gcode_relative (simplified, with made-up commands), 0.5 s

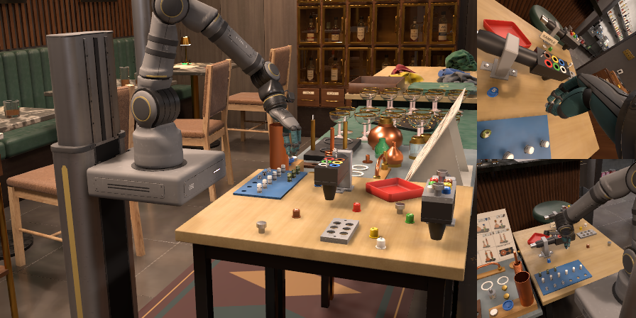R 397 105 110, -1 0 -100, 77 -64 -1, 5, tips 13 30 105, 20 47 106, 6 48 106. Base. Camera 857 -1341 488, -38 89 -25, 92 38 -3

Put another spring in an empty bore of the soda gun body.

G91 G1 X79.8 Y-29.6 Z5.9 A0.2 B-0.1 C7.0 S0.0
